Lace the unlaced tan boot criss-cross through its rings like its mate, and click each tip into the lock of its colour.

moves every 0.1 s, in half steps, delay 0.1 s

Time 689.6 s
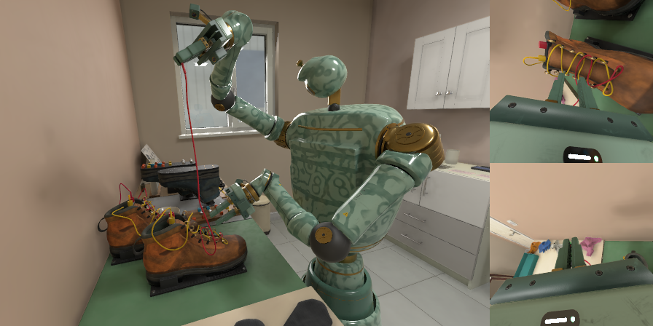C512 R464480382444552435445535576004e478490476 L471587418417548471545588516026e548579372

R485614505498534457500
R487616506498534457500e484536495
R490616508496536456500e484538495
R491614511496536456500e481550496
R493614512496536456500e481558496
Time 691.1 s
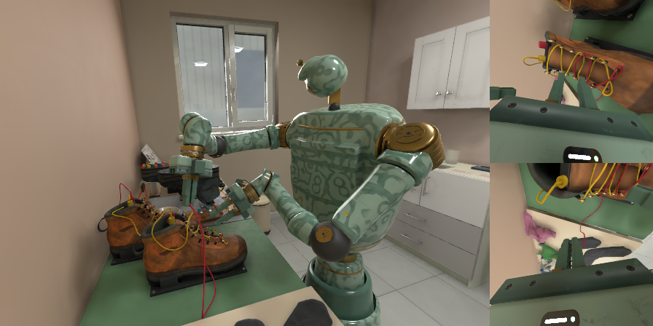C512 R459568398497594465579524557004e469541486 L471588418417548471545588516026e548579372

R509566587498534457500 L496498500
R507564586498528464500 L490498497
R504566576498518476500 L486496496
R502562559501508487500 L484496495
R502548540 L487496495
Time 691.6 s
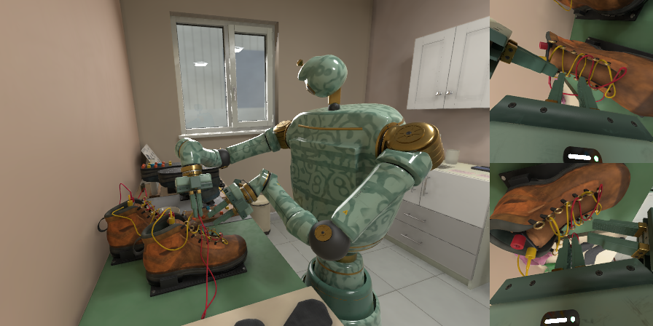C512 R460584417516591461593499536004e473554504 L469587418417548471545588516026e547577371

R502528524500500500500 L491498495
hold
R501502503
hold
hold
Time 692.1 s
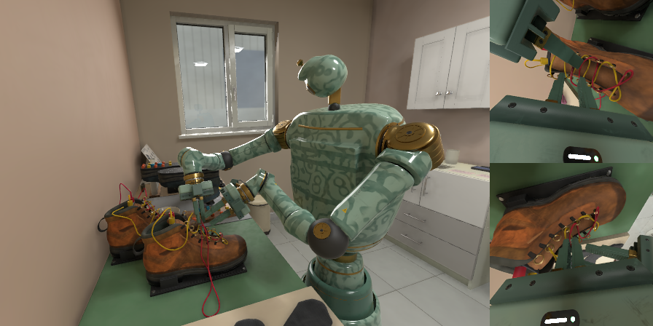C512 R461591423518591461594497535004e475557510 L467587417417548471545588516026e547576371

hold
hold
hold
hold
hold
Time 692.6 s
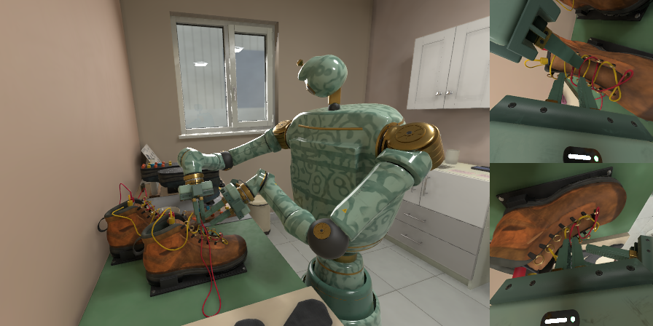C512 R461591423518591461594497535004e475557510 L467587417417548471545588516026e547576371

L500500500500500500489
L490504497502500501500
L482510492505500503500
L477514488504500505500
L479512488504500505500
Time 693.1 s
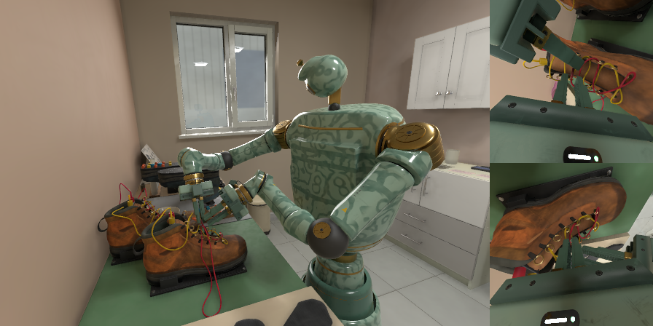C512 R461591423518591461594497535004e475557510 L464589416416547472544588518015e546575369

L488508493
hold
hold
L502498501500500500485
hold
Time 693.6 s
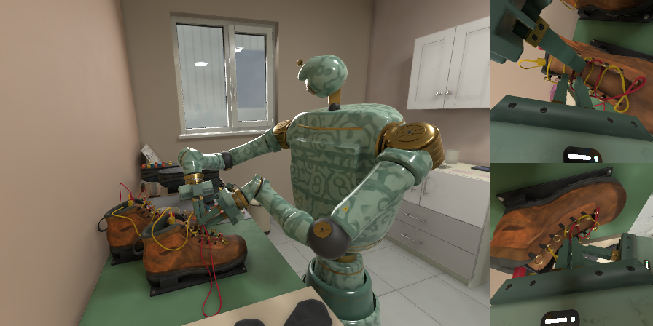C512 R461591423518591461594497535004e475557510 L462590414416546473542588519015e546575368

hold
hold
R500498500500500500510
hold
hold
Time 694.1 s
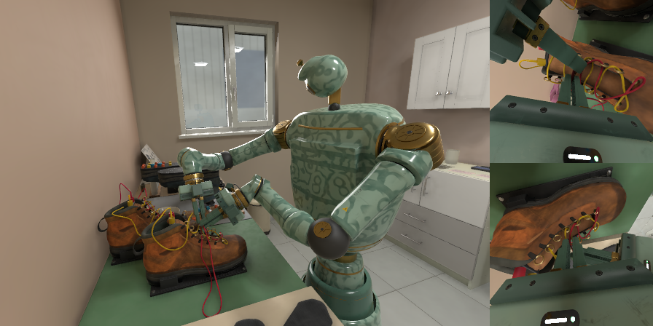C512 R460591423518591462594496535014e475557510 L462590414416546473542588519004e546575369

hold
R501498503
R497492512
R492488525 L500500500
R485490537498502499500 L493504496498502499500
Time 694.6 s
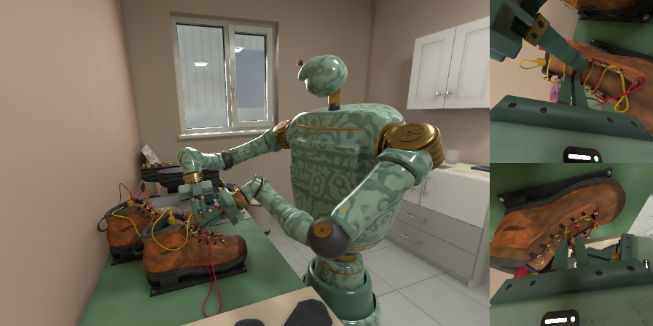C512 R460590425518591461594496535014e475556512 L462590414416547473542588520004e546575369

R478496541498504496514 L487508495497502498500
R474498524498502496500 L481512493497502498500e487486495
R471494506 L480512495496502500500e486484496
R474494496 L481510496
R483496497 L488506497
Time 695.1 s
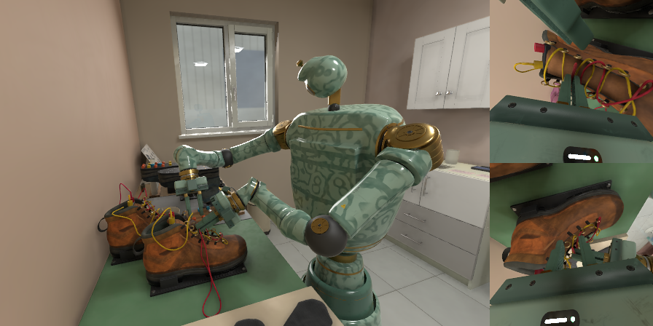C512 R453589431519590460594495534028e475555515 L458593413416547473544589516004e543572368

R492498498 L496504500
hold
hold
hold
hold
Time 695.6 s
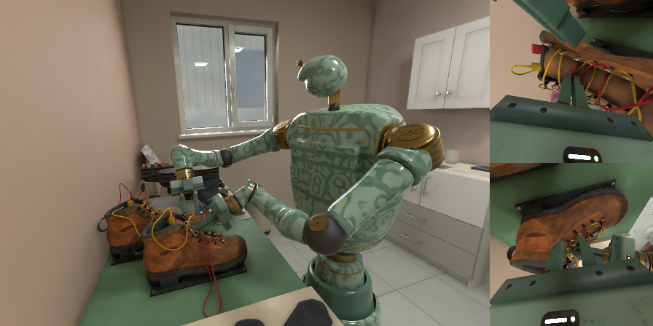C512 R452589430519590460594495534028e475554514 L456594413416546473544589516004e543571368

hold
hold
hold
hold
hold
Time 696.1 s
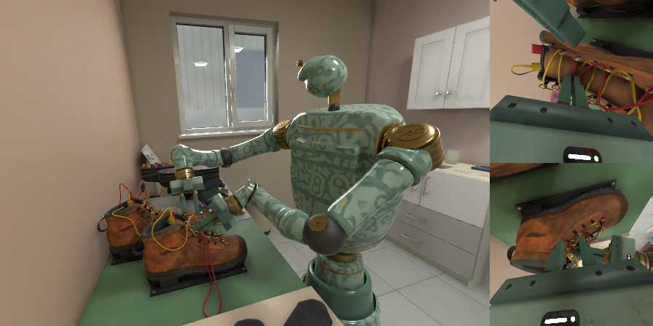C512 R452589430519590460594495534028e475554514 L456594413416546473544589516004e543571368

hold
hold
hold
hold
R502506497500500500486 L498498508
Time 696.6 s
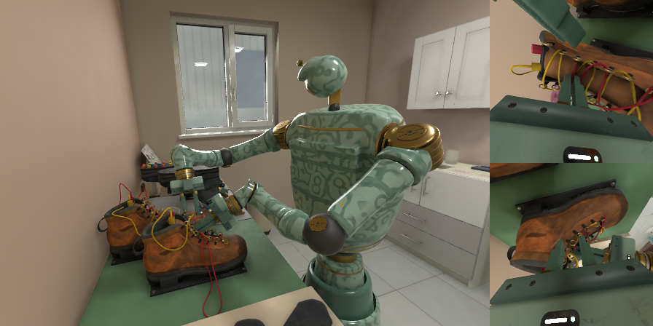C512 R452589430519590460594495534028e475554514 L457594413416546473544589516004e543571368

R504514493 L495498516
R505520491 L492498521
R505520491 L492500521
R506518490499500502500 L494500522
R505516491 L496500519
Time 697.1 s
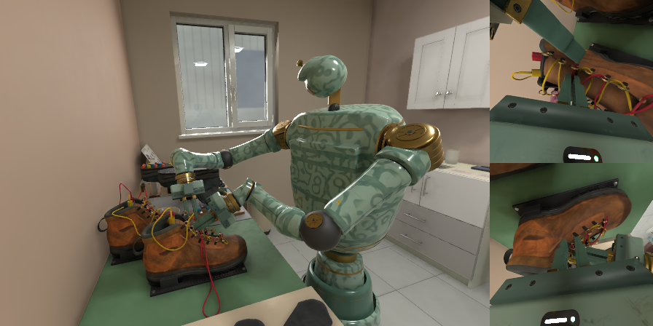C512 R452592429519590460594495534014e475556513 L455594416416546473544589516004e542571372

R505510496 L497498512
hold
hold
R501500498500500500486
hold
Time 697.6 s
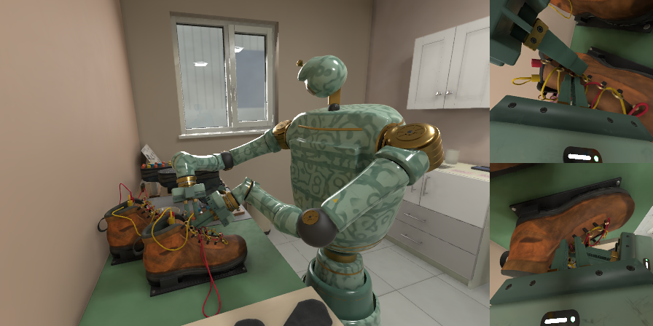C512 R453595428518590459594496534014e476558513 L454594419416547473544589516004e541571374

R501500498
hold
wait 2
L499498502500500500510
L499498502500500500508
hold
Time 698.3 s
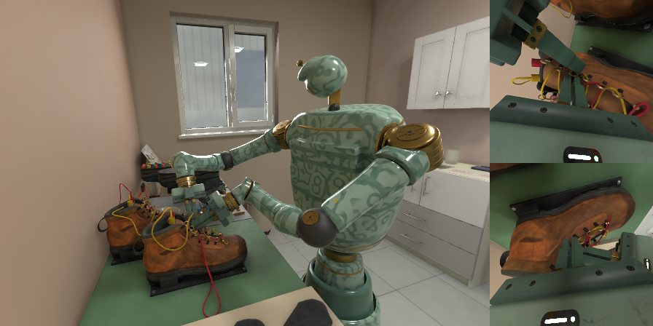C512 R453595427518590459594496534004e476558512 L454594419416547473544588516012e541571374

hold
R498498508501496503500 L503500499
R492496518503492506500
R484496530504486509500 L506496501
R479496539506482510500 L516490505
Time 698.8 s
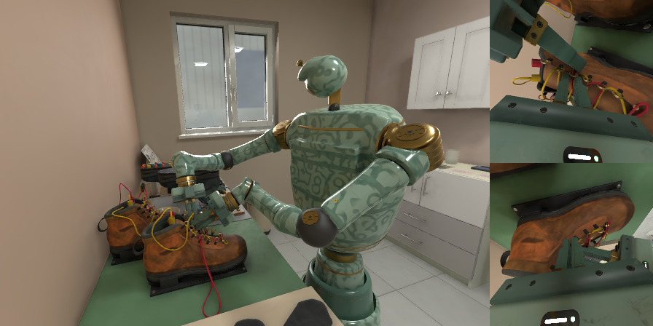C512 R452595429518590461593498536004e475557513 L454594419416547473544588516012e541571374

R482494538506478513500 L524486507
R489490526508472518500 L525486508
R498486515512462523500 L525486505
R503480506514454527500 L526488504496500502500
R506478501515450530500 L531486502492502502500
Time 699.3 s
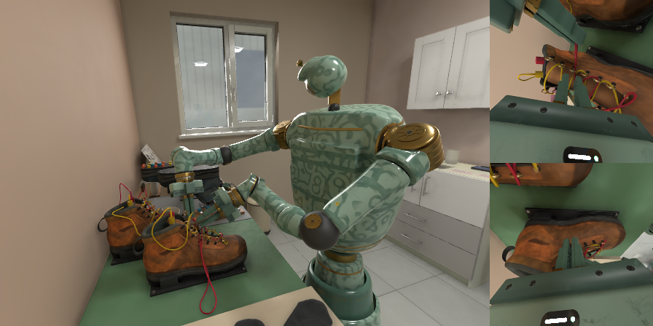C512 R449592437511595472579509561004e473549516 L460591421416547473544588516012e543574374

R509478496514450531500 L541482506489502503500e509510496
R511480493514450531500 L543480507488502505500
R513480487514448531500 L536484505491502504500
R513482482512448530500 L524490503495500501514
R512482479512448530500 L511496502497500501500
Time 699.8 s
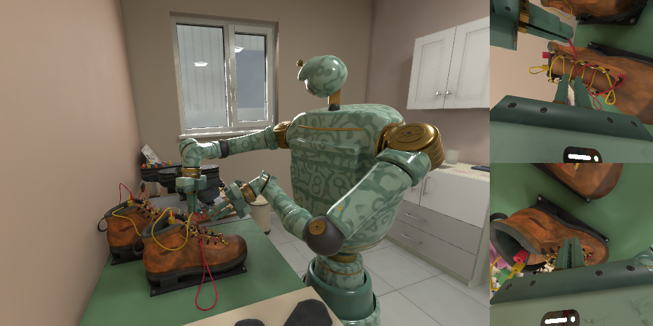C512 R451587435493599485538517591004e470541512 L469587422414542471542591507015e546577374

R513484478514448531500
R513484475515448530500
R513486475515448525500
R513488475517446519500
R513490475520444514500
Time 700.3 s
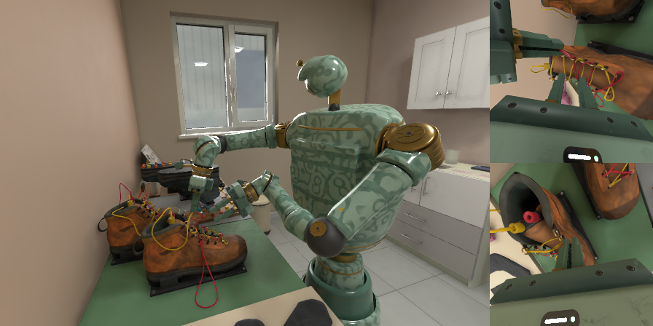C512 R454584429475596489493509599004e469536507 L470586422414541470541591506026e546577374

R513494475521444508500
R510498476523444500500
R509500477527446493500
R509502480529448490500
R509506480531450486500
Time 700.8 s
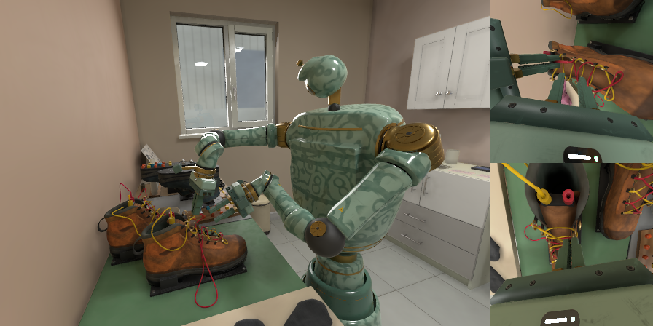C512 R457583422476597496441488580004e467528495 L470586422414541470541591506026e546577374

R510508483532450484500
R509508485534450483500
R509508485532450484500
R511508486531450483500
R513508487531450483500 L498498499
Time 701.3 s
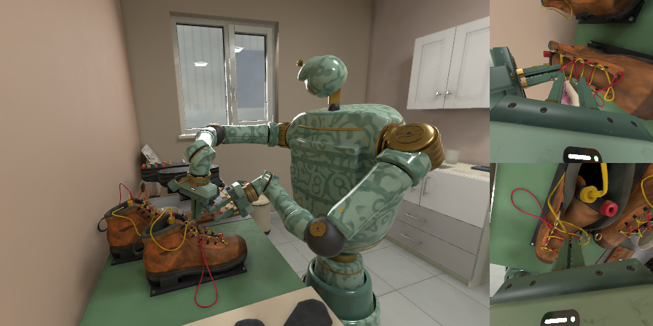C512 R459585418487598514413482545004e468523481 L470586422414541470541591506026e546577374

R513508487531450483500 L494498499
R512510488531452483500 L489496496
R511510490529456487500 L485496494
R510508492522464490500 L484496495
R506504494516474493500 L488496497
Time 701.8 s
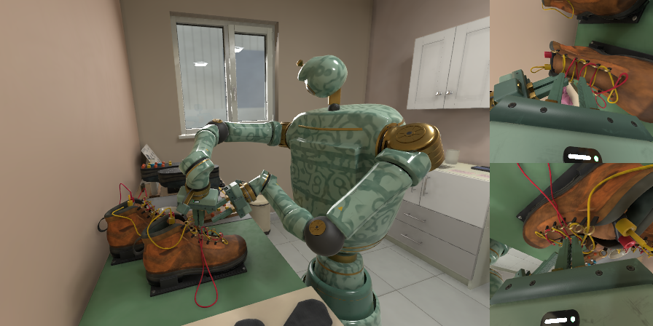C512 R462589414490592537401491495004e474518462 L467586421414541470541591507026e545575373

R504500498509486496500 L492496498
R503500499504494498500
hold
hold
hold
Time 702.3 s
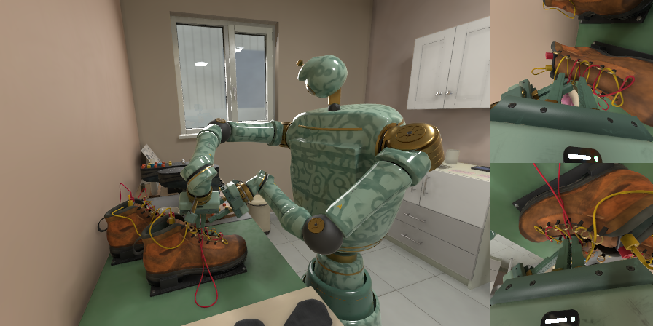C512 R463589413489590541401495485004e475518460 L465585421414541470541591506026e544575373

L494502499498500499489
L486504496
L481506496497500501500
L480506495496500500500
L480506498496502500500
L483504497
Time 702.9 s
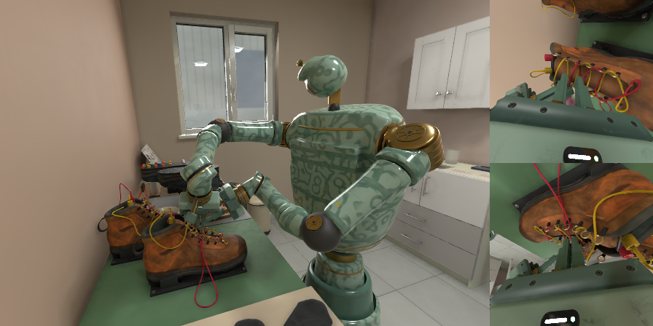C512 R463589413489590541401495485004e475518460 L462587419414541469542591504015e543573373

L490502497
hold
hold
L502498501500500500485
hold
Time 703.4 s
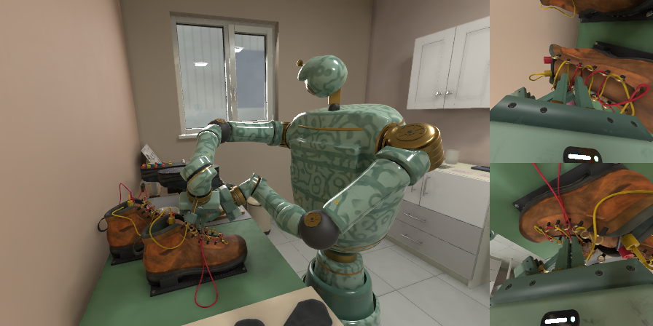C512 R463589413489590541401495485004e475518460 L459588419414541470542591503015e542571373

hold
hold
R502500501500500500510
hold
hold
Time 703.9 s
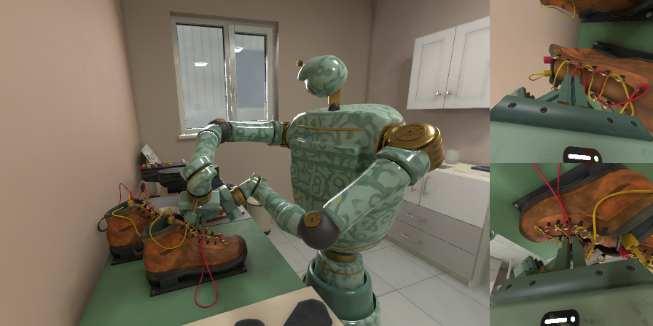C512 R463589414489590541401495485014e475518460 L459588419414541470542591504004e542572373

R500498500
R501496498
R504492489500498500500
R510488476501496498500e511500481 L500500500
R511490465501486494500e516504470 L498500499500496500500
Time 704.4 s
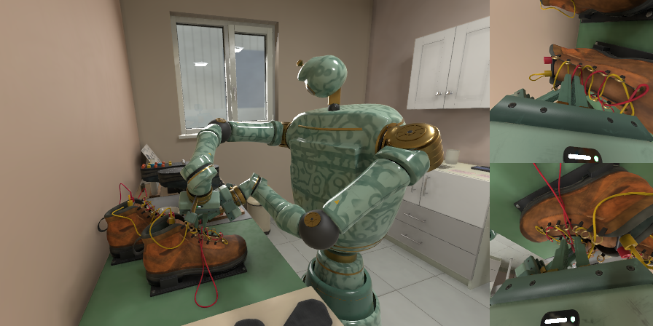C512 R463588412489590541401495484014e476518459 L459588419414541470542591503004e542571373

R512494460502478489500 L493500496500494500500
R500492465502478489500 L487500495502488501500e493494517
R488488470502484492514 L483500493503486502500
R480484479 L482500492504484500500
R478484487 L482502492503486499500
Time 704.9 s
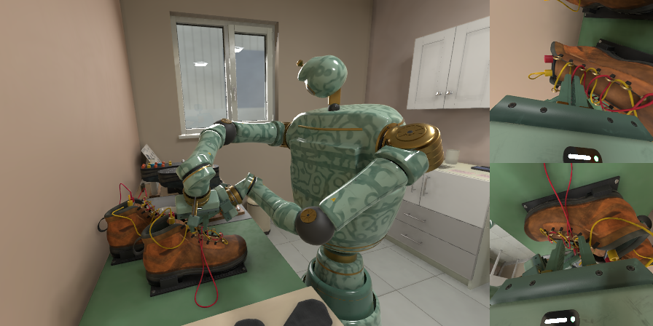C512 R463586403490591541405503469028e481518450 L456588418417541463541591508004e541571377

R481486493 L483500493502490501500
R487490495 L485498494502494501500
L488498493500496500500
R498498499500498500500 L492500493
L497498498
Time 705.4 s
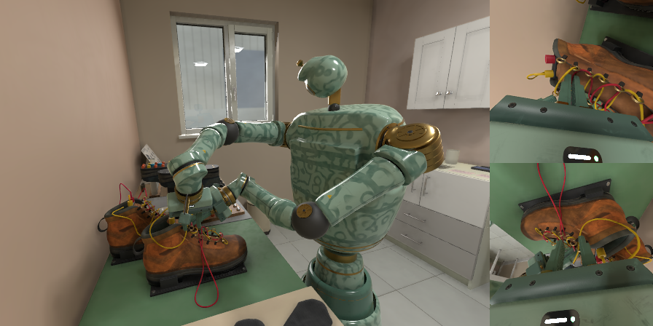C512 R459584401489591541405503469028e483518447 L452588415420541457540591512004e539569381

hold
hold
hold
R500506504499502502486 L502500492
R499516509 L505500484
R499522509 L508500479
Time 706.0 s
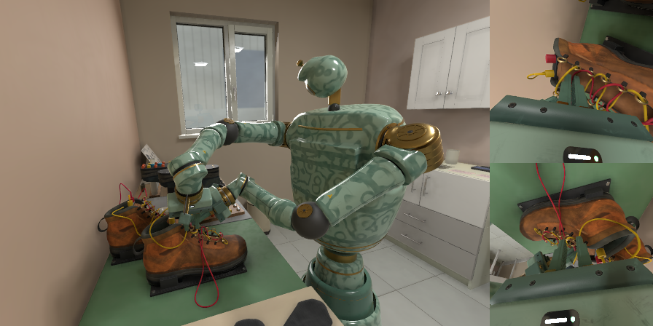C512 R459585402489591541405502469014e483518448 L452588414420541457540591512004e539569381

R498520508 L508500479
R498518508 L508500479
R499518509 L507498481
L504498489
R501502503
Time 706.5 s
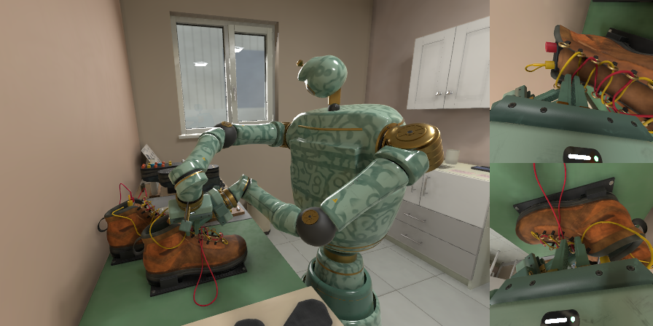C512 R458590404489591541405502469014e481521449 L454588409420542457540591512004e541571375

hold
R500498500500500500486
hold
hold
hold
hold
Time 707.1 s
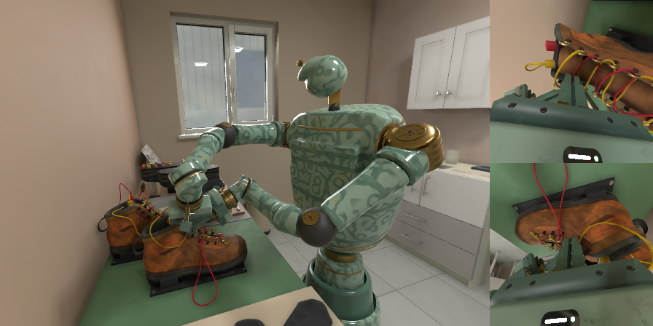C512 R458590404489591541405502469004e481521450 L454588409420541457540591512004e541571375

hold
L502500501500500500510
L502500501500500500508
hold
R502500501
R501500494497504501500
R503498479494510503500
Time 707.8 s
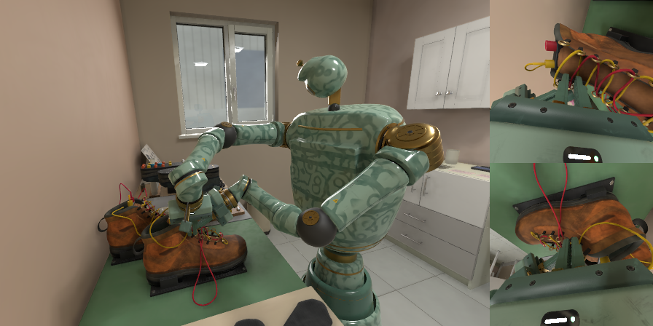C512 R458590404489591541405502470004e481521449 L454588409420542457540591512012e541571375

R506496466492514505500 L506496501
R509494457490518506500 L515490506
R509492461486524508500 L523486512
R506490474482530510500 L524486514e505508503
R505486487477538512500 L524488514501500503500e505506499
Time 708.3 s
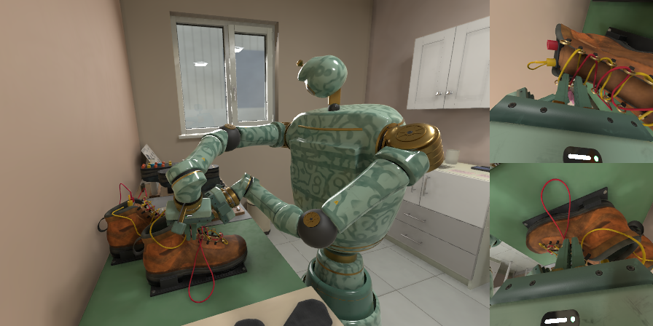C512 R460589396491593535401496484004e484523445 L456587410420542457540591512012e542572375

R506482497471546513500 L524488514504504505500
R507480504470550515500 L530486520508508507500
R506480510470552515500 L539482525508512510500
R504482514470552515500e465510567 L539482525509512512500
R501484517470552515500 L532486521508510510500
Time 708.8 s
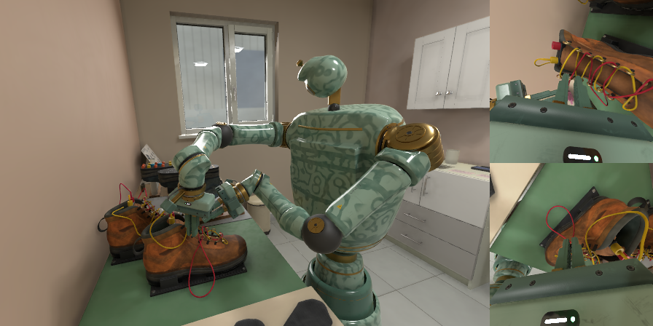C512 R461585395489598516405485527004e476521457 L464583415416539464537592515012e545575373

R499484521470552515500 L520490514506506506514
R497484524470552515500
R498486527471554513500
R497488528472554511500
R495488527473554510500
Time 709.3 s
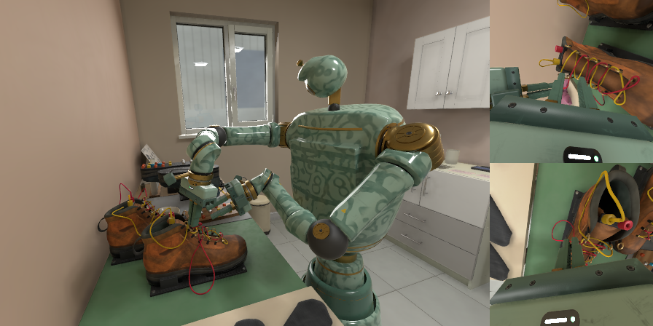C512 R460580401479598497431487571004e470525474 L468581418412536470533593517026e547577371

R495488527474556505500
R495492527475556499500
R495494527476556493500
R494496526478556487500
R492498525481556482500
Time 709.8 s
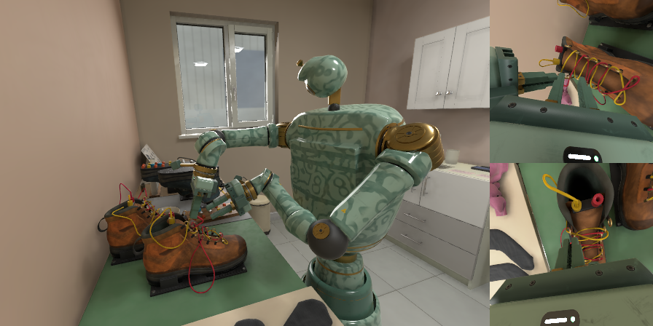C512 R458578408472595488475505597004e467530486 L468581418412536469533593517026e547577371

R493502524482554475500
R494504522481550473500
R497506521481548470500
R497508521482550468500e507544532
R497508521482550468500
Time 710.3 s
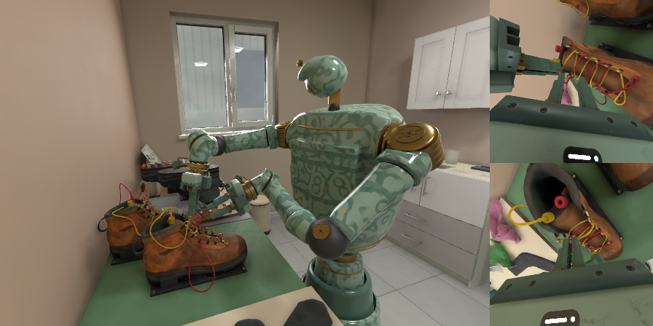C512 R456579414487597482525521594004e468537495 L468581418412537469533593517026e547577371

R499510521482550468500
R502510520481548470500 L500498500
R502512520481548470500 L496498500
R500512519482546471500 L489496496
R503510515484542472500 L482494494
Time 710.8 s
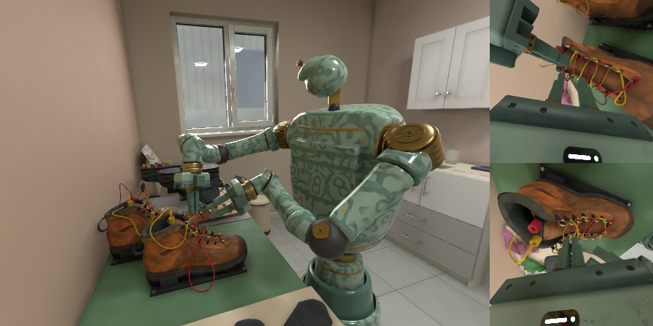C512 R456581420503595468570521568004e471549504 L468581418412536469533593517026e546577371

R505508512488534477500 L483494493
R504506509491524483500 L487494495
R501504505493514491500 L492496498
hold
hold
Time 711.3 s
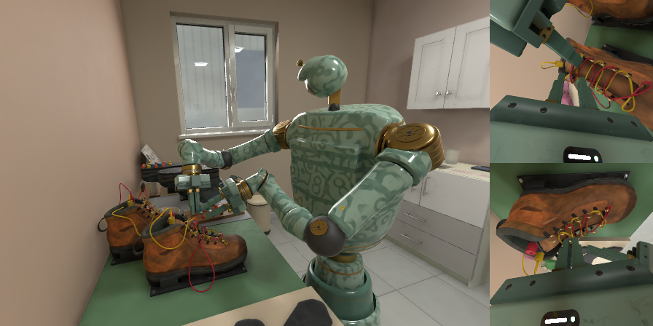C512 R456584423509589456589512544004e475556511 L464580417412537469533593517026e545574371

hold
hold
L491502495502502501489
L480508491
L473510486503502502500e491482483
L477508488e491482483
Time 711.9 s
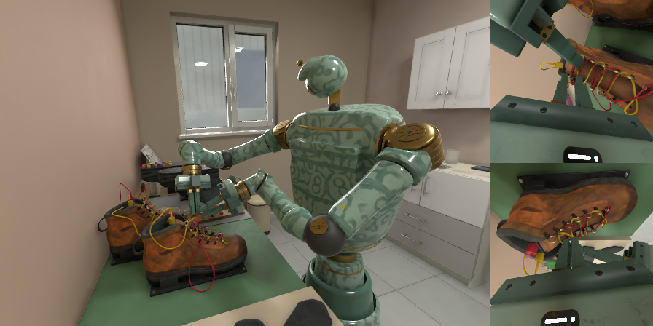C512 R456584423509589456589513544004e475556511 L462581416412536470532593517015e544573370

L488504493502502501500
R502498501 L497502498
hold
L500498500500500500485
hold
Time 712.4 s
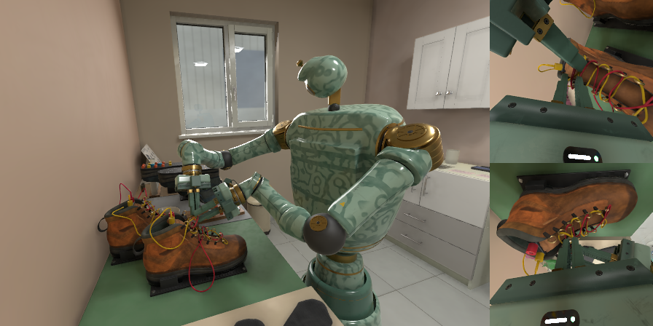C512 R456584423509589456589513544004e475556511 L458582414411536472532593518015e543571367

L502498501
hold
R502500501500500500510
hold
hold
